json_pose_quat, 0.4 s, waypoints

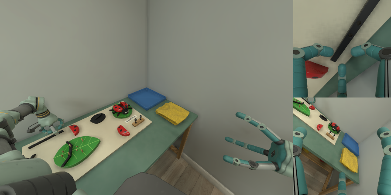R 426 -118 292, 23 97 -12, 96 -20 18, 142, tips 0 -82 147, 71 41 147, -71 41 147. L 207 798 31, 0 -1 -100, -73 69 -1, 38, tips 0 27 133, 23 -14 133, -23 -13 132. Base. Camera 103 44 586, 75 40 -53, 47 -88 0
{"right": {"position": [0.426, -0.118, 0.292], "rotation": [0.363, -0.541, -0.516, -0.555], "gripper": 0.142, "thumb": [0.000, -0.082, 0.147], "index": [0.071, 0.041, 0.147], "middle": [-0.071, 0.041, 0.147]}, "left": {"position": [0.207, 0.798, 0.031], "rotation": [0.002, 0.396, -0.918, 0.004], "gripper": 0.038, "thumb": [0.000, 0.027, 0.133], "index": [0.023, -0.014, 0.133], "middle": [-0.023, -0.013, 0.132]}, "base": [0.000, 0.000, 0.000]}

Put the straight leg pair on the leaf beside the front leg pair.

{"right": {"rotation": [0.363, -0.541, -0.516, -0.556]}, "left": {"position": [0.208, 0.799, 0.031], "rotation": [0.000, 0.395, -0.919, 0.001], "gripper": 0.035, "thumb": [0.000, 0.024, 0.133], "index": [0.021, -0.012, 0.133], "middle": [-0.021, -0.012, 0.133]}}
